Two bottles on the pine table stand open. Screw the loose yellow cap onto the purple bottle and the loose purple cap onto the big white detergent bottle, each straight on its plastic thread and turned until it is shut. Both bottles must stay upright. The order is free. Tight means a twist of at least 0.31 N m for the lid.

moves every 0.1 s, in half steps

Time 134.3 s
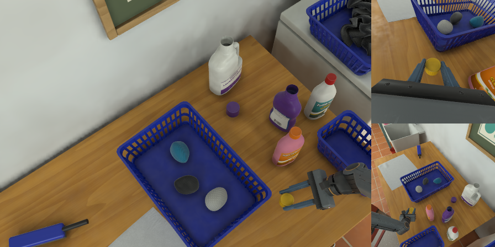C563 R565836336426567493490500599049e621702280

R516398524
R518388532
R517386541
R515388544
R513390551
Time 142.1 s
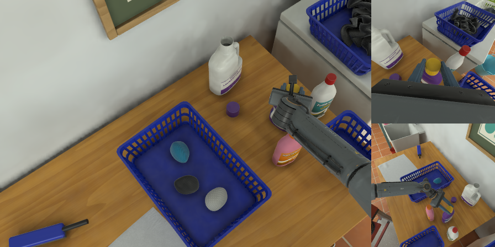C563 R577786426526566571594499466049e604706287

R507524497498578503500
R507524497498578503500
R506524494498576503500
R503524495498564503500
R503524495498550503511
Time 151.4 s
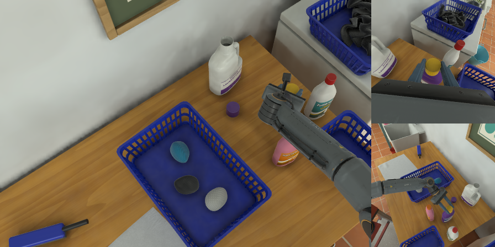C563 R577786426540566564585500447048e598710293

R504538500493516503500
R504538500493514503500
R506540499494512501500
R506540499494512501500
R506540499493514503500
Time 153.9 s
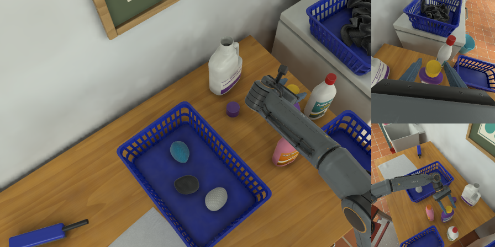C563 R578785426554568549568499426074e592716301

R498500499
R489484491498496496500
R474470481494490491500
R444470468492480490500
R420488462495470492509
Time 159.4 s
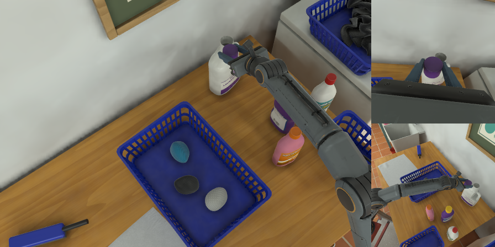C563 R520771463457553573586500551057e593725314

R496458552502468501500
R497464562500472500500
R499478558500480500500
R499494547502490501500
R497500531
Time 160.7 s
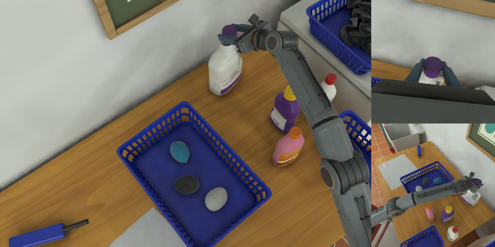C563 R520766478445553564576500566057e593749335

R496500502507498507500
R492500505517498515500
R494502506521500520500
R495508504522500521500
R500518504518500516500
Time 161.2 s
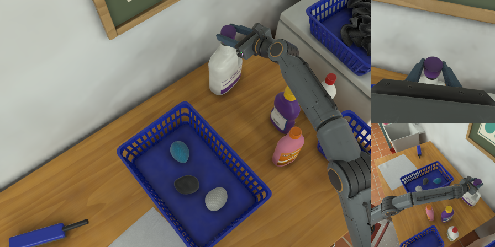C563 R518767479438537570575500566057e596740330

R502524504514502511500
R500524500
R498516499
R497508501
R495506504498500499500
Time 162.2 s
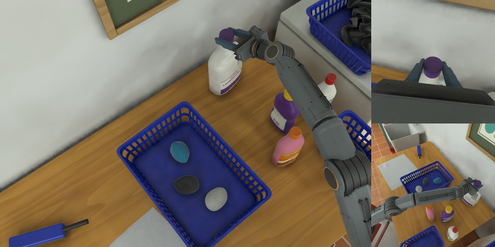C563 R517774481440542568575500566057e594747334

R502512501487502490500
R503512499493500493500
R502512501
R500508500
hold
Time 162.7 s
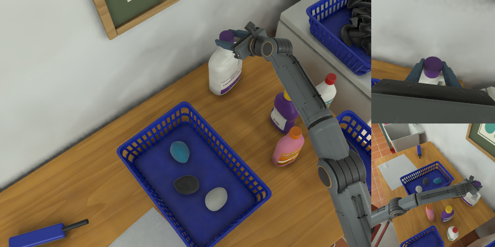C563 R517777481444552564575500566057e592752336

hold
hold
R497514501
R497528501502500501500
R497536501
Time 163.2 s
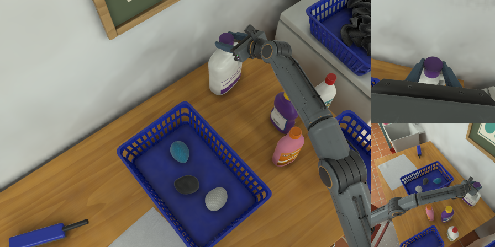C563 R517781481444551565575500566057e592751336

R499530502500504500500
R502522504500516500500
R504518505500528500500
R504520505498536499500
R504520505498540499500
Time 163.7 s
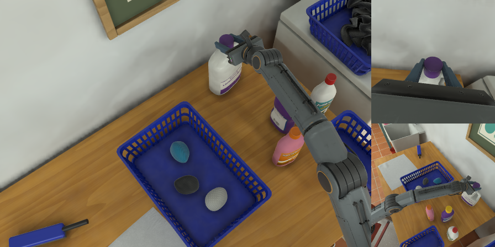C563 R518782482455550574586500552057e589746331

R504520505498540499500
R505520503498542499500
R505520503498544499500
R505520503497546501500
R507518504497544501500
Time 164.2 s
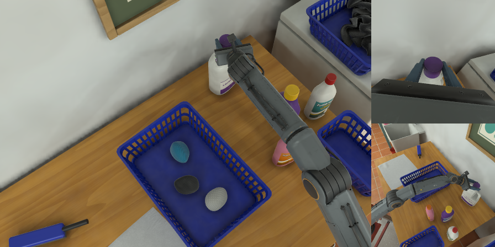C563 R519782482489550586599500512057e580749329

R506518501498540499511
R504512500497526501500
R502504501497512501516
R502500501
hold
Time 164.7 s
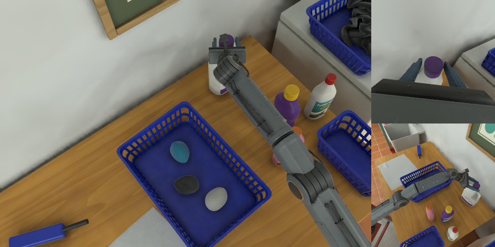C563 R520782482503551586600500497073e572762332

hold
R500502500500498500500
R497498501503486499500
R494496501504470500500
R497494498503462502500
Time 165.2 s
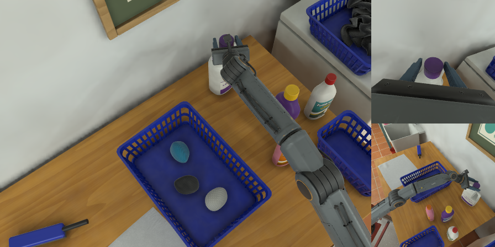C563 R519782483494550587600499507073e576753330

R495498497502464501500
R495498497502466501500
R495500497502466501500
R498498496503466502500
R496498495503468502500
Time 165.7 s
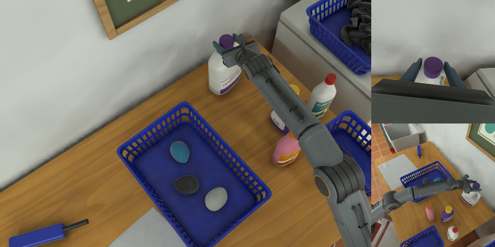C563 R518782482467548582593500537073e586743328

R497498498502468501500
R497498498502466501500
R495502497502464501500
R493496496502464501500
R493498496502466501500
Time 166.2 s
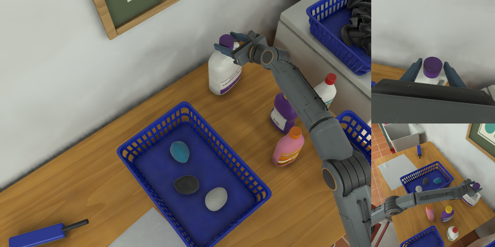C563 R518781481442546568576500565073e593745333

R493498496502462501500
R496498495502458501500
R498502496499466502500
R498500496499482502500
hold
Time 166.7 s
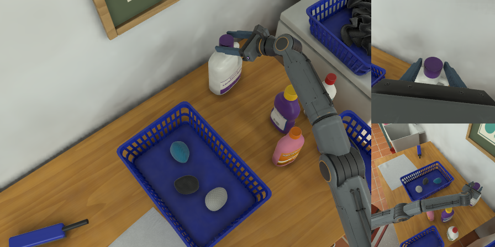C563 R516781480427545551557500582073e597762343

hold
R502502501
hold
hold
R502500501
hold
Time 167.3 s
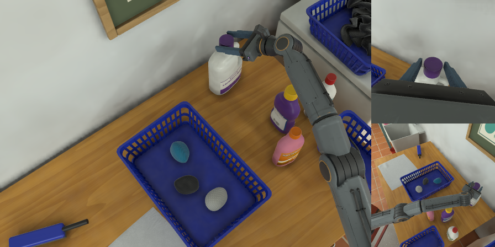C563 R517781480427545551557500582073e597762343

hold
hold
R501500498500500500460
R501500498500500500460
R500498500500500500460
hold
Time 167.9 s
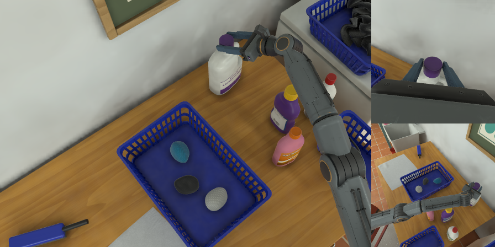C563 R517781480427545551557500582065e597762343

R500500500502500501460
R500500500502500501490
R499502502500500500490
R499508502500500500490
R501516503500502500500
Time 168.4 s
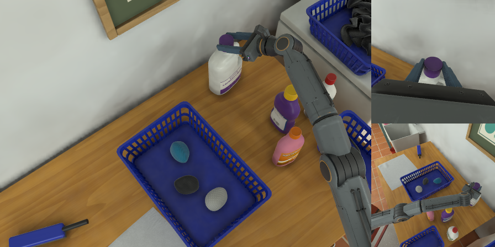C563 R517781480427545551557500582057e597762343

R500518504500516500500
R503518507500532500500
R503518507498542499500
R504520505498544499500
R507520504498544499500
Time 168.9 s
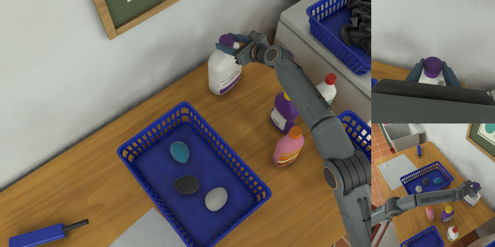C563 R518781481443544569577500564057e593745333

R507520504497540498500
R505520503497532498500
R505520503498528499500
R503520502498528499500
R503520502497528498500
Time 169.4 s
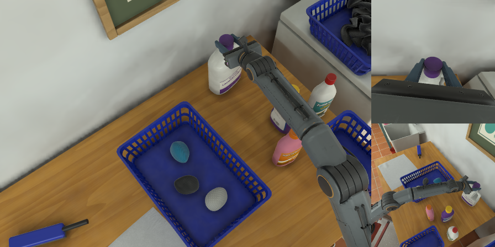C563 R518781482465544583592500539057e587741327

R506520501497530501500
R508520503497538501500
R508520503498544499500
R508520503498548499500
R509518501497546501500
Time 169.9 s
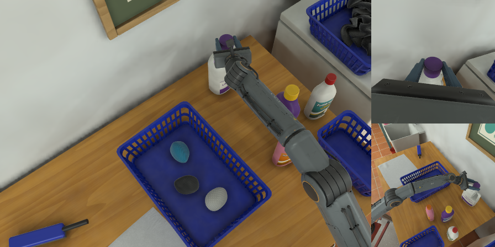C563 R520781482490544589599500511057e577749327

R509516501497540501511
R506508499497524501500
R503502499497510501516
R503500499
R500494500500496500500
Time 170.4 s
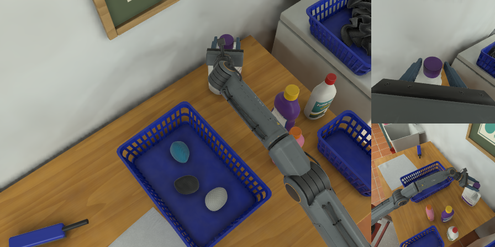C563 R521782482511545589599500488073e570763331

R497498501500482500500
R494500501500468500500
R496498500500458500500
R494502499499454502500
R493500496499454502500
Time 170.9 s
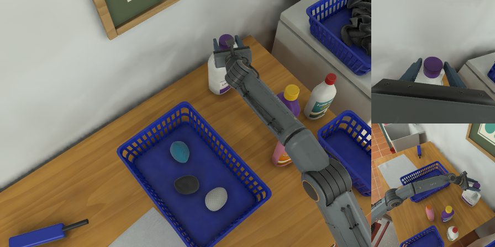C563 R520782482490545589599499512073e580746327

R495500497500460500500
R497500498500466500500
R497498498500470500500
R497500498500472500500
R495500497500470500500
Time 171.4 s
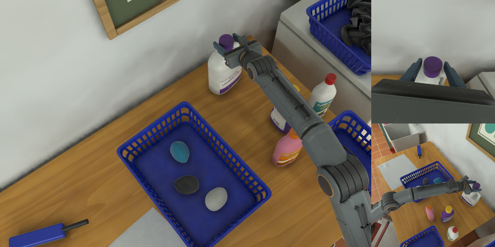C563 R519782482461545580590499544073e589741328

R495500497498464499500
R493500496500458500500
R493498496499454502500
R491496495501454503500
R493498496502456501500
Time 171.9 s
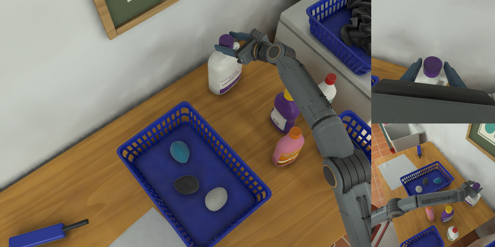C563 R517782481435545561568500573073e595751337

R496498495502468501500
R499502497500484500500
hold
hold
R502500501500500500460
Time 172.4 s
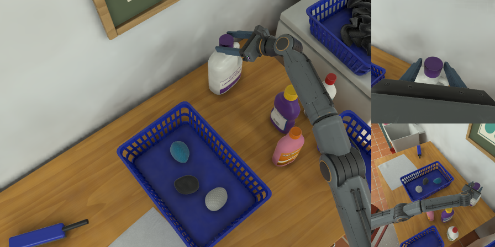C563 R517781480427545551557500582073e597762343

R502500501500500500460
R500500500500500500460
hold
hold
R500500500500500500460
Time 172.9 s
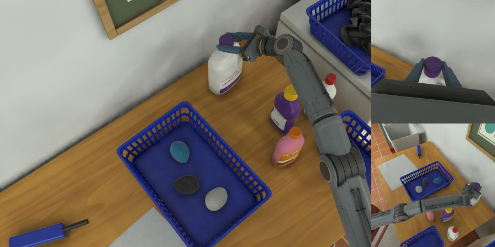C563 R517782480427545551557500582057e597762343

R500500500500500500490
R500504500500500500490
R500514500500502500490
R501516503500512500500
R502518504500526500500
R504518505498536499500
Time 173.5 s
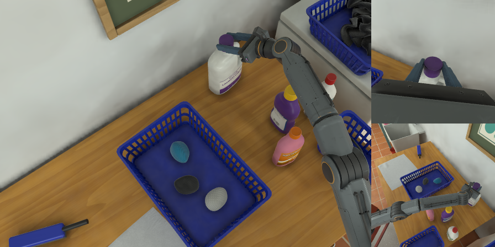C563 R517782481431544558564499577057e596754339

R504520505498542499500
R504520505497544498500
R505520503496542500500
R505520503497536501500
R503520502496530500500
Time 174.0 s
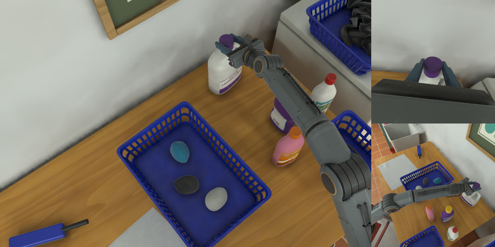C563 R518782481454544577586499552056e590742329

R503520502496528500500
R504520500497528501500
R504520500497528501500
R506520501496534500500
R507520504496542500500
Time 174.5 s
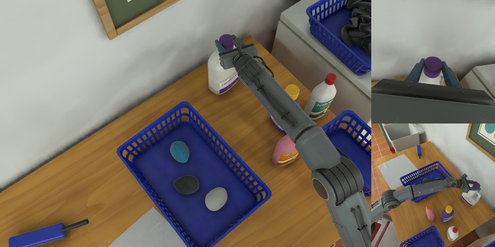C563 R519782482474544586596499529056e583743326

R508518503497548501500
R509518501497546501500
R509518501499542502512
R507512500499530502500
R504504500497516501517
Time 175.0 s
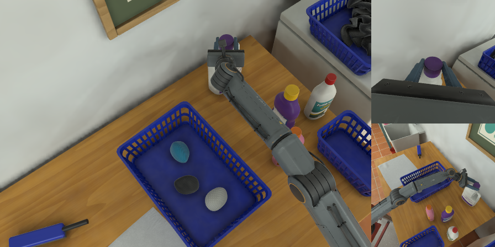C563 R520782482509544589600499490056e571759330

R503500499
hold
hold
R499502502
R498500503500488500500
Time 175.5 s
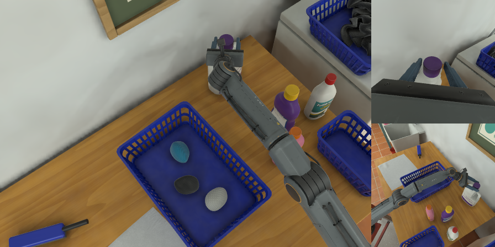C563 R521782482511545589599499488073e570763331

R496500502500472500500
R497496498499460502500
R494502499499456502500
R494502499499454502500
R495500497500458500500
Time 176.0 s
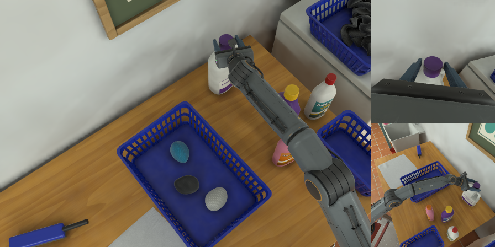C563 R519782482481545587598500521073e582744327

R497496498500464500500
R495498497500468500500
R497500498500470500500
R495500497500470500500
R497500498500468500500
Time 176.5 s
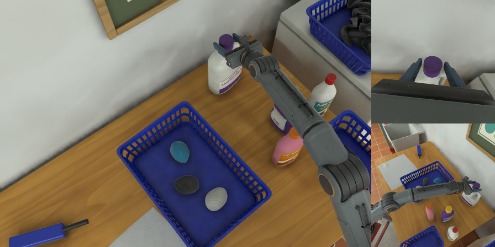C563 R519782482460545580589500545073e590742329

R493500496500462500500
R492498497500456500500
R493496496499454502500
R494498494499454502500
R494498494502462501500
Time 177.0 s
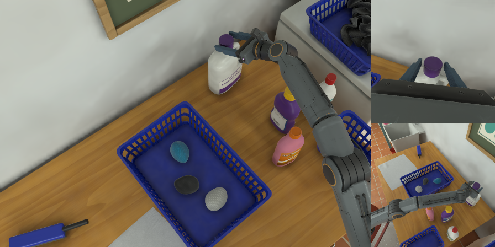C563 R517781481432546558565500576073e596754339

R498502496502478501500
hold
hold
hold
R502500501500500500460
R500500500500500500460
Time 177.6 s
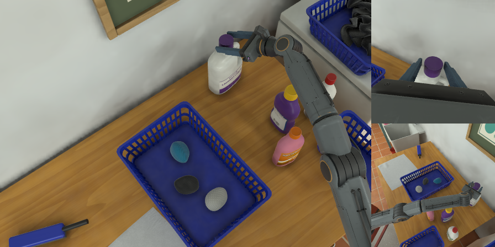C563 R517782480427545551557500582073e597761343

R500500500500500500460
R500498500500500500460
R500498500500500500490
R500498500500500500490
R500502500500500500490
R500510500
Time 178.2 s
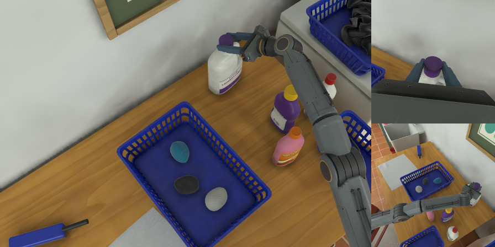C563 R517782480427545551557500582057e597761343

R500516500500504500500
R501516503500518500500
R501518506498534499500
R503518507498542499500
R504518505498544499500
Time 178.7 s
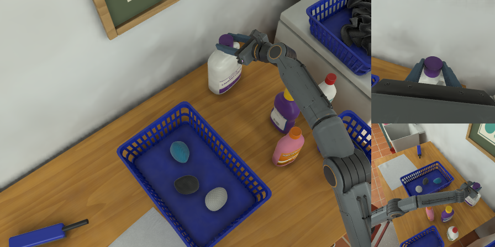C563 R517782481438544565573500569057e595748335

R505520503497544498500
R505520503497538498500
R503520502498532499500
R503520502498528499500
R504520500497526498500
